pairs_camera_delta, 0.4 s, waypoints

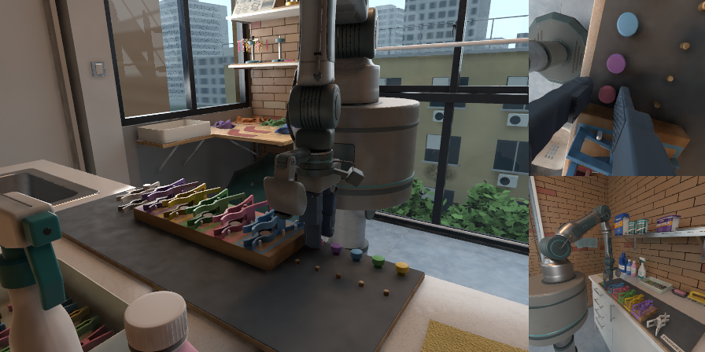R 94 120 677, 3 96 29, -62 24 -74, 30. Base. Camera 347, -3 -96 -28

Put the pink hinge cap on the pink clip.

position x=+1 y=+7 z=+4 rotation rx=-0.1 ry=+0.0 rz=+0.0 | base forward=+0 left=+0 turn_left=+0.0
